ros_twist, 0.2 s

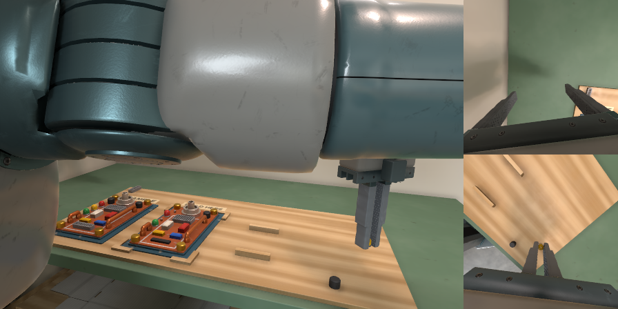R 408 -515 70, 0 0 -100, 49 -87 0, 14. L 803 274 113, 0 0 -100, 8 -100 0, 128. Base. Camera -135 -332 328, 97 13 -20, 14 -99 3

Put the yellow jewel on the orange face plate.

right_twist: {linear: {x: 0.061, y: 0.231, z: 0.014}, angular: {x: 0.00, y: 0.01, z: -0.09}}
right_gripper: {position: 0.000}
left_twist: {linear: {x: 0.000, y: 0.000, z: 0.000}, angular: {x: 0.00, y: 0.00, z: 0.00}}
left_gripper: {position: 0.128}
cmd_vel: {linear: {x: 0.000, y: 0.000}, angular: {z: 0.00}}
